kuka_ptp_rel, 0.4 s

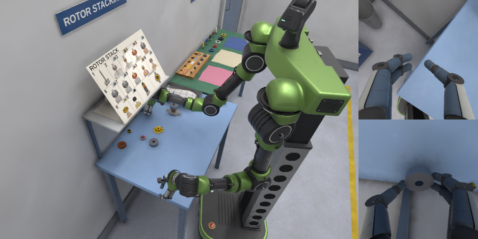R joints 7 20 79 -39 -78 -87, 663 -358 49, 34 -1 -94, 3 100 0, 48, tips 0 -32 144, 12 35 146, -12 33 146. L joints 23 -13 125 50 -90 82, 464 262 107, 47 0 -88, 23 -97 12, 24, tips 0 21 146, 12 -20 147, -12 -20 146. Torso joints 638. Base. Camera 351 830 1153, 6 -71 -70, -99 -10 2

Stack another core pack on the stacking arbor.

R: PTP_REL {A1 -0.34, A2 -1.27, A3 1.93, A4 -0.03, A5 -0.72, A6 -0.15}
R: GRIP(33.5)
